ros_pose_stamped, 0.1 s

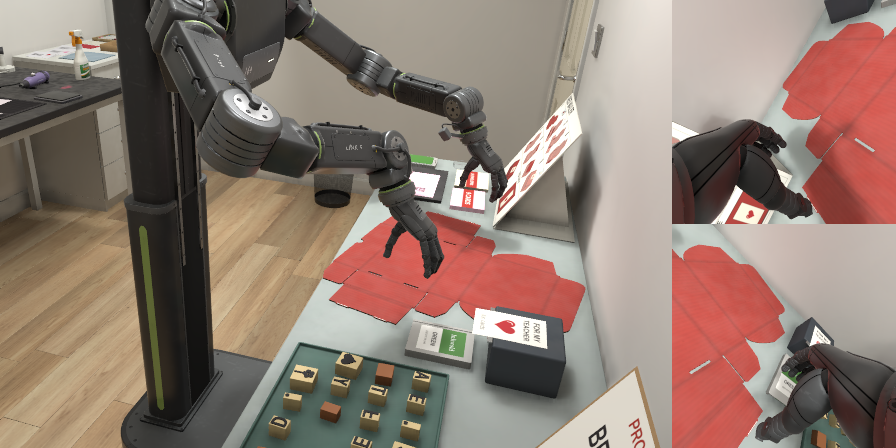R 491 -201 912, -17 -7 -98, 98 -12 -16, 68, tips 13 -1 105, 18 79 106, 3 80 105, -10 80 102, -24 81 89. L 591 191 912, -12 14 -98, -92 36 16, 68, tips 13 1 105, 18 -79 106, 3 -80 105, -10 -80 102, -24 -81 89. Base. Camera 589 -1135 1430, -22 87 -44, 96 27 5
right_pose: {position: {x: 0.4915, y: -0.2014, z: 0.9123}, orientation: {x: -0.744, y: -0.662, z: 0.086, w: 0.030}}
right_gripper: {position: 0.0679}
right_thumb: {thumb_x: 0.0128, thumb_y: -0.0013, thumb_z: 0.1046}
right_index: {index_x: 0.0176, index_y: 0.0787, index_z: 0.1055}
right_middle: {middle_x: 0.0034, middle_y: 0.0798, middle_z: 0.1052}
right_ring: {ring_x: -0.0105, ring_y: 0.0798, ring_z: 0.1022}
right_little: {little_x: -0.0237, little_y: 0.0807, little_z: 0.0894}
left_pose: {position: {x: 0.5913, y: 0.1907, z: 0.9121}, orientation: {x: 0.558, y: -0.825, z: -0.091, w: 0.010}}
left_gripper: {position: 0.0677}
left_thumb: {thumb_x: 0.0129, thumb_y: 0.0012, thumb_z: 0.1046}
left_index: {index_x: 0.0176, index_y: -0.0786, index_z: 0.1056}
left_middle: {middle_x: 0.0034, middle_y: -0.0796, middle_z: 0.1052}
left_ring: {ring_x: -0.0105, ring_y: -0.0799, ring_z: 0.1022}
left_little: {little_x: -0.0237, little_y: -0.0806, little_z: 0.0894}
base: {forward: 0.0000, left: 0.0000, turn_left: 0.000}

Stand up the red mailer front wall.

right_pose: {position: {x: 0.4916, y: -0.2016, z: 0.8845}, orientation: {x: -0.744, y: -0.662, z: 0.084, w: 0.030}}
right_gripper: {position: 0.0469}
right_thumb: {thumb_x: 0.0128, thumb_y: 0.0107, thumb_z: 0.1046}
right_index: {index_x: 0.0176, index_y: 0.0677, index_z: 0.1055}
right_middle: {middle_x: 0.0034, middle_y: 0.0678, middle_z: 0.1052}
right_ring: {ring_x: -0.0105, ring_y: 0.0678, ring_z: 0.1022}
right_little: {little_x: -0.0227, little_y: 0.0727, little_z: 0.0914}
left_pose: {position: {x: 0.5905, y: 0.1916, z: 0.8842}, orientation: {x: 0.558, y: -0.825, z: -0.091, w: 0.009}}
left_gripper: {position: 0.0475}
left_thumb: {thumb_x: 0.0129, thumb_y: -0.0098, thumb_z: 0.1046}
left_index: {index_x: 0.0176, index_y: -0.0676, index_z: 0.1056}
left_middle: {middle_x: 0.0034, middle_y: -0.0676, middle_z: 0.1053}
left_ring: {ring_x: -0.0105, ring_y: -0.0679, ring_z: 0.1022}
left_little: {little_x: -0.0227, little_y: -0.0726, little_z: 0.0914}
base: {forward: -0.0001, left: 0.0000, turn_left: 0.000}
